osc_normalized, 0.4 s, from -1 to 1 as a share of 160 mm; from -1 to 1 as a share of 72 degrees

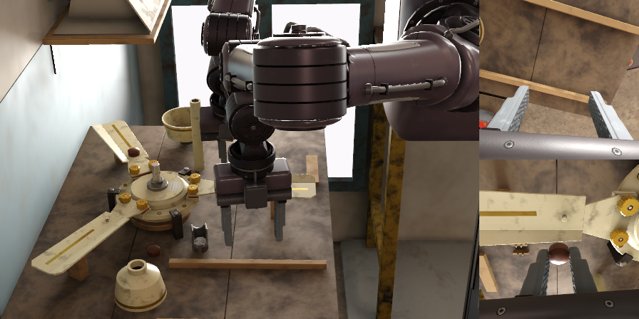R 399 -123 102, 0 -21 -98, 100 9 -2, 22. L 347 170 143, 0 -1 -100, -98 -18 0, 67. Base. Camera 290 1168 861, 6 -86 -50, -100 -6 -3

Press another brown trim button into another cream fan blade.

[0.029, 0.205, -0.041, 0.003, -0.010, -0.060, 0.79, -0.002, 0.003, 0.000, 0.000, 0.000, 0.000, -0.22, 0.000, 0.000, 0.000]
